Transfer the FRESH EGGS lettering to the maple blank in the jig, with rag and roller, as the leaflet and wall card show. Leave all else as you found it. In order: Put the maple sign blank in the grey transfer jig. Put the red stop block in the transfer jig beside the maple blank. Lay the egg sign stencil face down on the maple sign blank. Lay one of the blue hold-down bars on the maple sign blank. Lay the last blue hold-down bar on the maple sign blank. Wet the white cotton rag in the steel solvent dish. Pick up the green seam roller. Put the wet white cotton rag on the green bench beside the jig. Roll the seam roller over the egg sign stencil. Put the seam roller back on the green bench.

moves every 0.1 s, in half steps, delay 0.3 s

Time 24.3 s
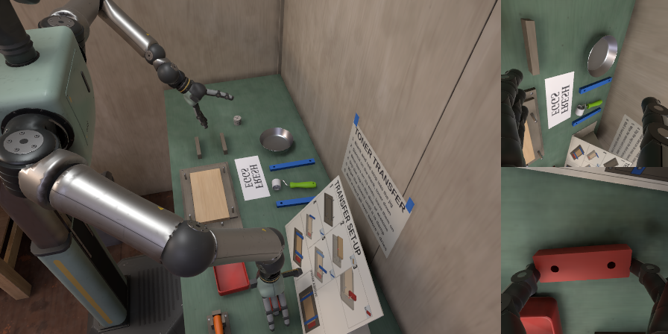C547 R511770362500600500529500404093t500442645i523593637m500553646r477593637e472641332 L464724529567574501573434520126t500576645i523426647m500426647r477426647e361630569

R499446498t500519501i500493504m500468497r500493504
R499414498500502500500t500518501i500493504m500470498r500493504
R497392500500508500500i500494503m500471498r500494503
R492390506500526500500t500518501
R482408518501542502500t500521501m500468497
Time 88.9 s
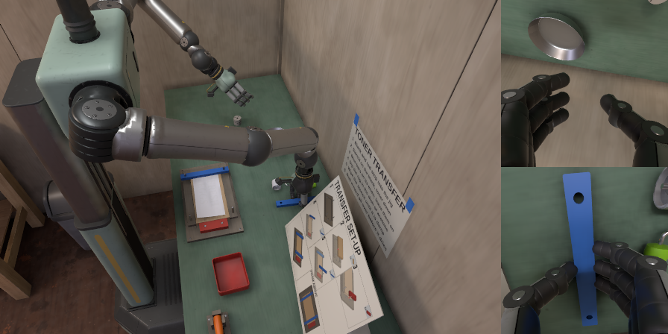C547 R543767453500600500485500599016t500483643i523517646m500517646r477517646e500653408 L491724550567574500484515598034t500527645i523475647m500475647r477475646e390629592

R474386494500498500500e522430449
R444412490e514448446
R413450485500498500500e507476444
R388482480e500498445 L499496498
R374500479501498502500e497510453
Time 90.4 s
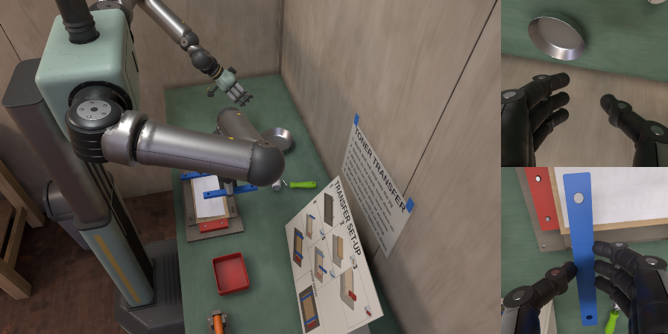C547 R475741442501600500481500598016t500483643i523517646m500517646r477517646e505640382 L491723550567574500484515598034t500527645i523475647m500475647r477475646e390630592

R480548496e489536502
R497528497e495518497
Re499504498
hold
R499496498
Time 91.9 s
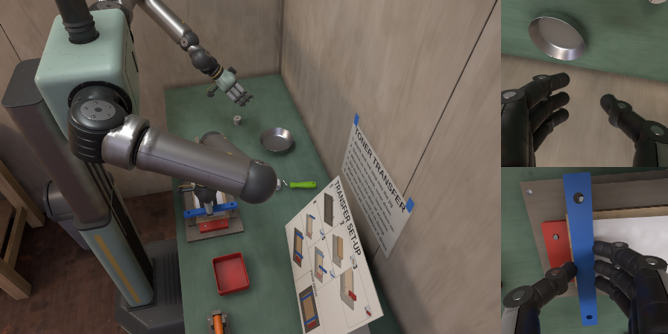C547 R461754433500600500478500598016t500483643i523517646m500517646r477517646e502652380 L491723550567574500484515598034t500527645i523475647m500475647r477475646e390629592

Rt500525489i500484494m500484494
hold
R499500498
hold
hold
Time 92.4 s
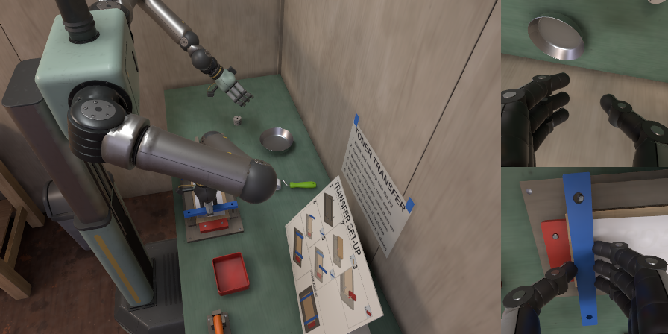C547 R461754433500600500478500598016t500483644i523517646m500517646r477517646e502652380 L491723550567574500484515598034t500527645i523475647m500475647r477475646e390629592

hold
R499502498
R499508498
R499510498
R499508498
R499504498
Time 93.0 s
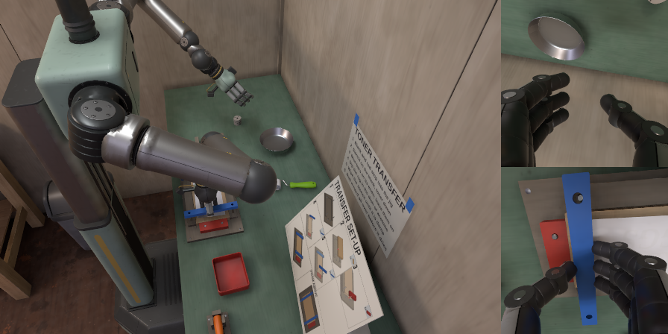C547 R461755433500600500478500598016t500483644i523516646m500516646r477517646e501653380 L491723550567574500484515598034t500527645i523475647m500475647r477475646e390629592

R499500498502502499500t500526487m500485494
hold
hold
R499506498
R499516498
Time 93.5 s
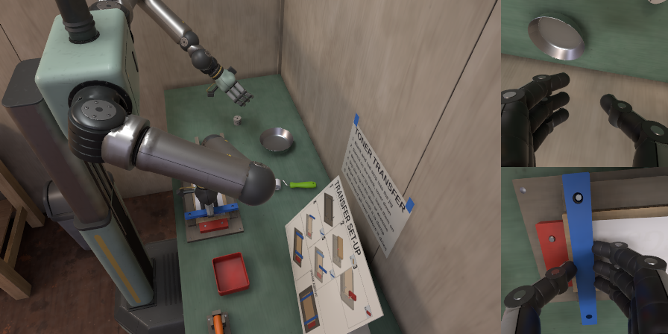C547 R461758434500600500479500598016t500483644i523516646m500516646r477517646e501655380 L491723550567574500484515598034t500527645i523475647m500475647r477475646e390629592

R499518496e497506503
R499514496
R499506498
R499500498
hold
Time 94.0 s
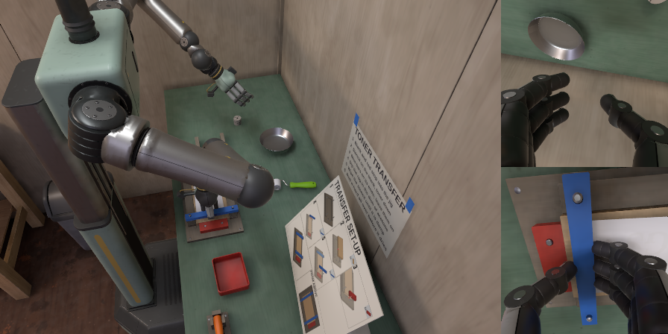C547 R461761433500600500479500598016t500483644i523516646m500516646r477517646e500656380 L491723550567574500484515598034t500527645i523475647m500475647r477475646e390629592

hold
R499500498t500514494i500492497m500492497r500492497
Rt500499500i500499500m500499500r500499500
R499498498i500501500m500501500r500501500
hold
Rt500500499i500501500m500501500r500501500
Ri500501500m500501500r500501500
Rt500495500i500505500m500505500r500505500
Rt500493500i500506500m500506500r500506500
hold
Rr500503500
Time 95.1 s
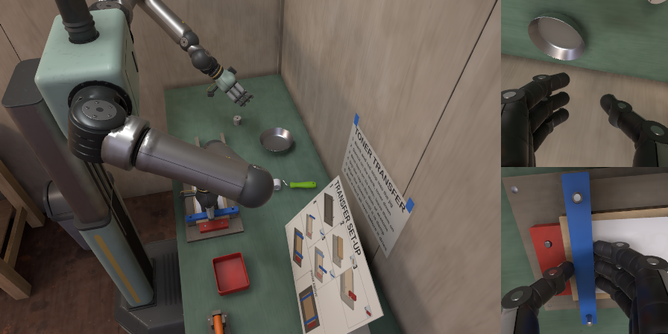C547 R461762434500600500479500598021t500480644i523518646m500518646r477519646e500656380 L491723550567574500484515598034t500527645i523475647m500475647r477475646e390629592

Ri500502500
Rm500501500
hold
hold
hold
hold
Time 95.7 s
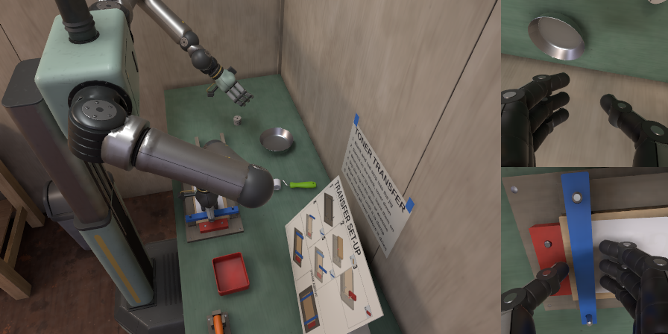C547 R461762434500600500479500598034t500473644i523525646m500525646r477525647e500656380 L491723550567574500484515598034t500527645i523475647m500475647r477475646e390629592

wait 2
R497474497
R497444497
R502414496508502503500
R506402492518506508500e509428427
R525424474525508510500e487426374
R544454459530510511500e451446334
R558470451533512508500
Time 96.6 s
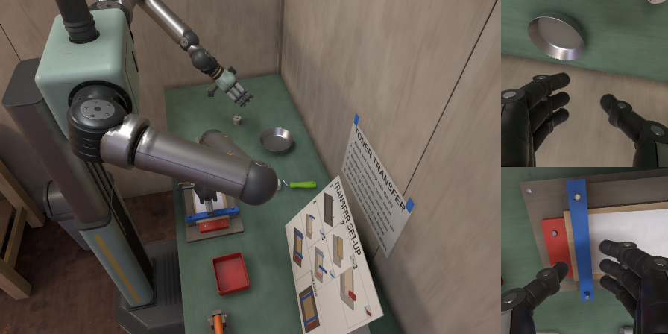C547 R462748433498600505480495598034t500473644i523525646m500525646r477525647e502650377 L491724550567574500484515598034t500527645i523475647m500475647r477475646e390629592

R570474443535514501500
R576478438534518494500
R582480435530520480500
R585478433522520468500
R589476432510516460500
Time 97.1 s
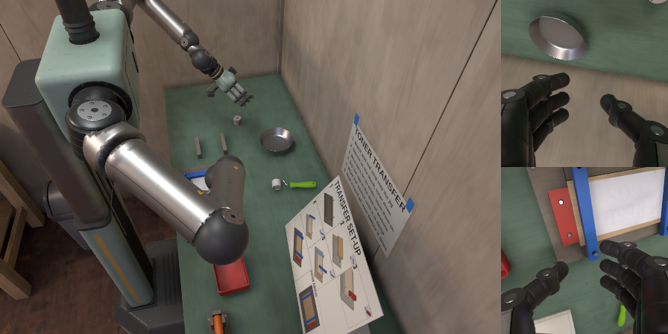C547 R476737423495594534492466594034t500473644i523525646m500525646r477525647e487637336 L492723549567574500484514598034t500527645i523475647m500475647r477475646e390630592

R589476432499512453500
R590476433488506449500
R589476432480502452500
R586476437476496457500
R581478441475492461500
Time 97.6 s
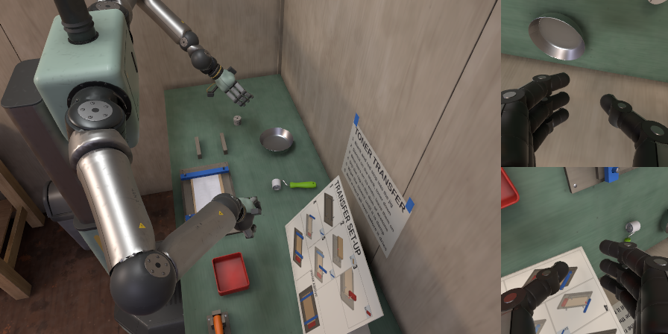C547 R504730404535584542489459591034t500473644i523525646m500525646r477525647e456631311 L491723550567574500484514598034t500527645i523475647m500475647r477475646e390630592

R568482450477494467500
R547486465482496476500
R526492481490498488500
R508496494
R500498500500500497500
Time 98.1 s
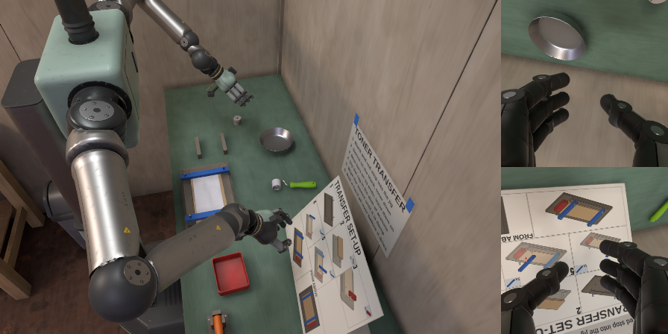C547 R524725389560575528475484595034t500473644i523525646m500525646r477525647e452630309 L491723550567574500484514598034t500527645i523475647m500475647r477475646e390630592

hold
R497498500500500500500
R497498500
hold
hold
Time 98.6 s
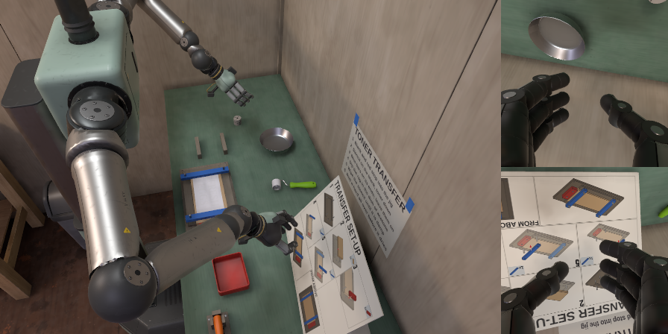C547 R526724389561574527474486596034t500473644i523525646m500525646r477525647e452630309 L491723550567574500484514598034t500527645i523475647m500475647r477475646e390630592

hold
hold
R497500503
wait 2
R497498500
hold
B500498500
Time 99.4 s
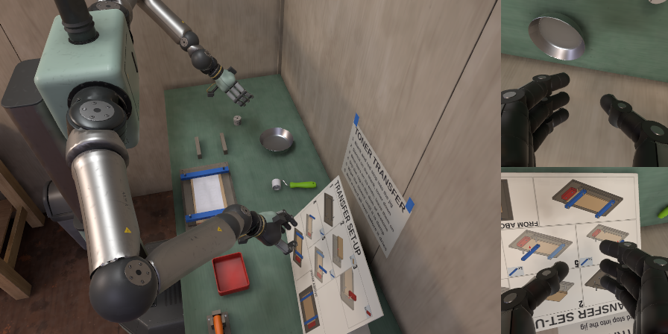C547 R526724389561574527474486596034t500473644i523525646m500525646r477525647e452630309 L491723550567574500484514598034t500527645i523475647m500475647r477475646e390630592

B500491500
B499479500
B498467500
B497456500
B496448500
B496441500
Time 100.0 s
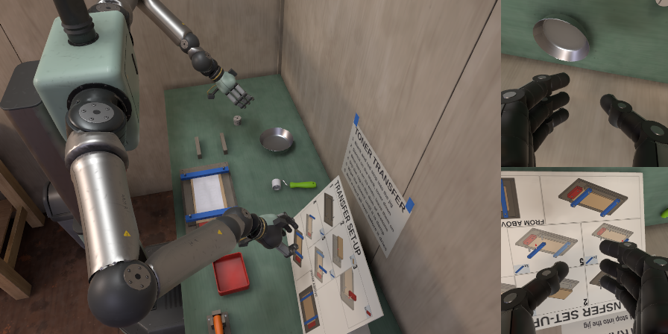C547 R527724383561574527474487596034t500473644i523525646m500525646r477525647e453630301 L493724543567574500484515597034t500527645i523475647m500475647r477475646e391630584

B496437500
B496436500
B496438501
B496442500
B496447500
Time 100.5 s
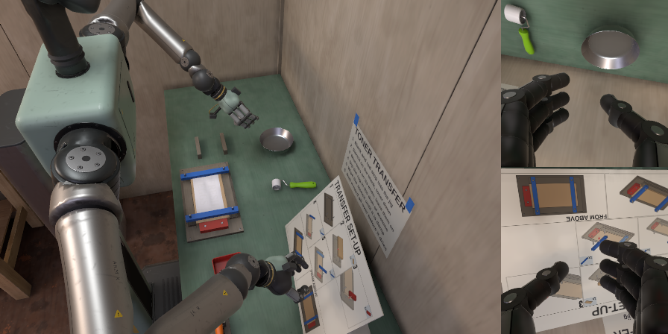C547 R531724349561574527474486596034t500473644i523525646m500525646r477525647e458630270 L497723510567574500484514598034t500527645i523475647m500475647r477475646e396630552

B497458500
B498467500
L497502508 B499479500
B500491500
hold
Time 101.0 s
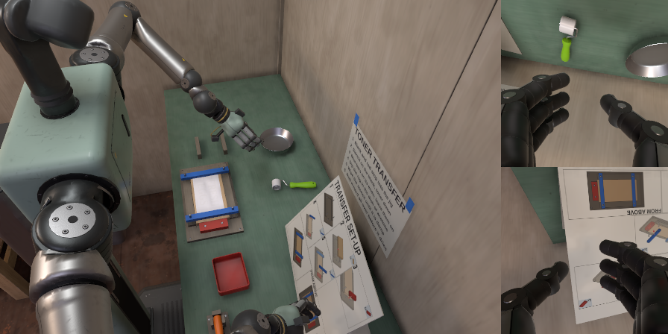C547 R535725324561574528474486595034t500473644i523525646m500525646r477525647e461630247 L501723484567574501484514598034t500527645i523475647m500475647r477475646e399630530

hold
hold
hold
hold
hold
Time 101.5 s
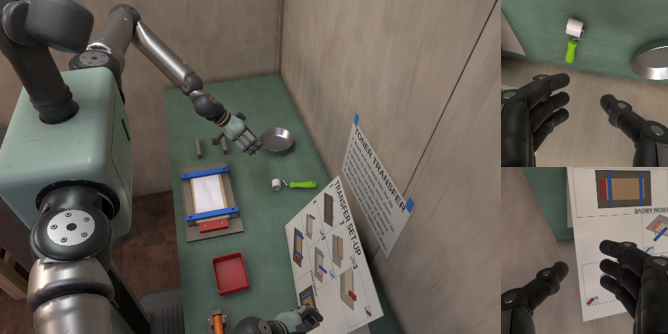C547 R536724322561574527474486596034t500473644i523525646m500525646r477525647e462631241 L501724483567574500483515598034t500527645i523475647m500475647r477475646e400630524

hold
hold
hold
R497470500i500501500m500501500r500501500
R499436498
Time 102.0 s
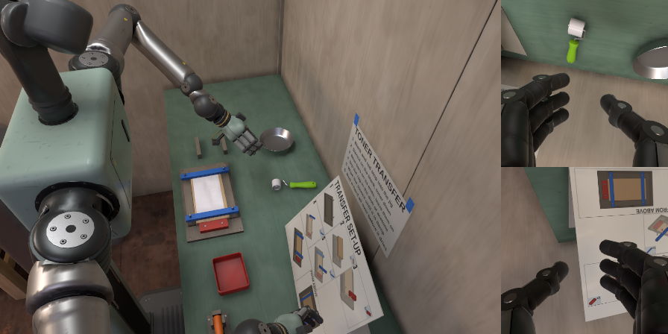C547 R536724321561574527474486596034t500473644i523525646m500525646r477525647e462630241 L502723482567574500484514598034t500527645i523475647m500475647r477475646e400630524

R499404498498498501500
R498386501494492502500
R501382504484480506500
R508392512474468509500
R528426536468460512500
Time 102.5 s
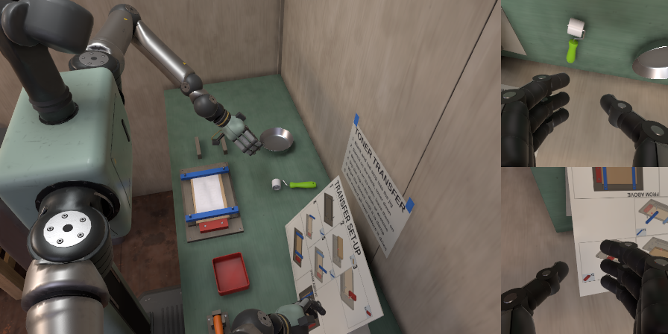C547 R536709321560575528472487595035t500473644i523526646m500526646r477526647e457627239 L501723482567574500484514598034t500527645i523475647m500475647r477475646e400630524

R550464562464458513500e645476568 Le503500500
R564486584464456513500e664472597
R568496595465456511500e653468617
R566502599469456513500
R562500594472454513500
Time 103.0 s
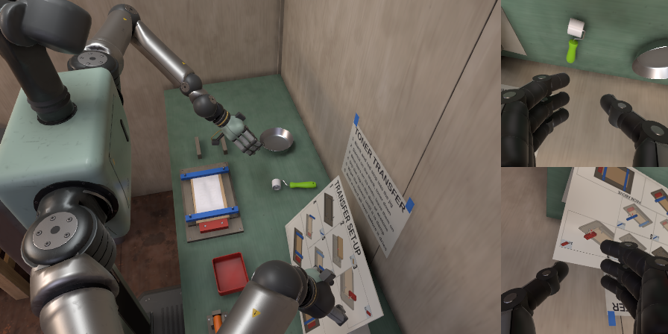C547 R545690333543588523439509579035t500473644i523526646m500526646r477526647e482620252 L502723482567574500484514598034t500527645i523475647m500475647r477475646e401629524

R563500596473452515500e595458645
R562504591477452517500e575444652
R565502592480450517500e557442662
R560506586483454517500e539452672
R554512575485456516500e526476675
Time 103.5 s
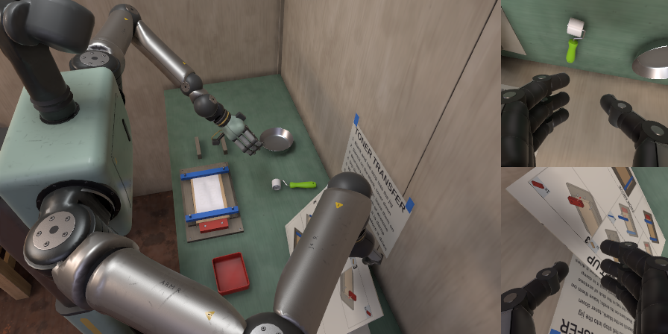C547 R564691359521597513410514541035t500473644i523526646m500526646r477526647e510610289 L501723482567574500484514598034t500527645i523475647m500475647r477475646e400629524

R542520556485460513500
R528530539488464510500
R513540518491470508500
R501538502494480505500
R498520494497490503500
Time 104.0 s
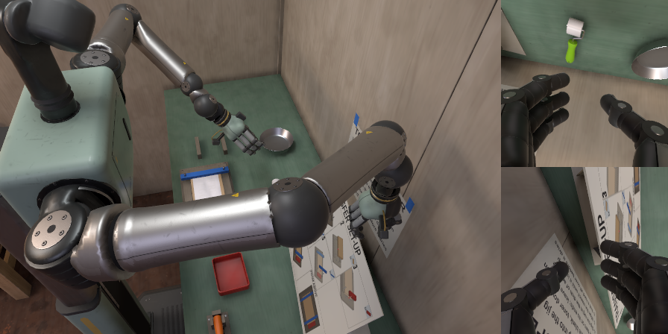C547 R576694377504600504400504504035t500473644i523526646m500526646r477526647e516604325 L502724482567574500484515598034t500527645i523475647m500475647r477475646e400629524

R498504494
hold
hold
hold
hold
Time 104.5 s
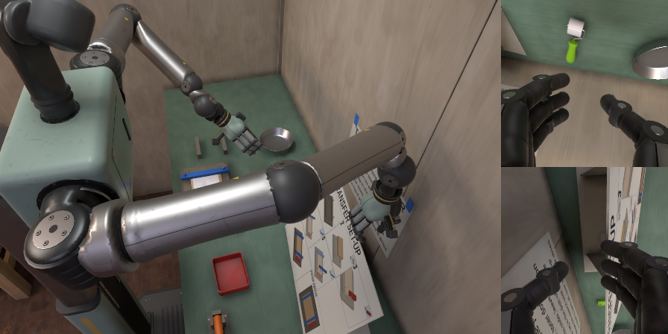C547 R578701378500600500400500491035t500473644i523526646m500526646r477526647e515610339 L501723482567574500484514598034t500527645i523475647m500475647r477475646e400629524

R496498495
R496498493
hold
hold
hold
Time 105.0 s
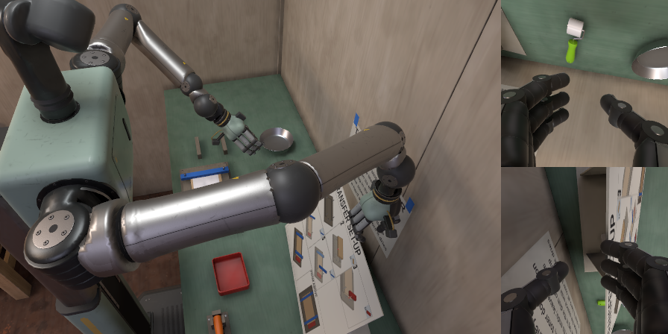C547 R578701378500600500400500491035t500473644i523526646m500526646r477526647e515610339 L501723482567574500484515598034t500527645i523475647m500475647r477475646e400629524

R483510496
R472524495
R469530492
R474530494
R476528494
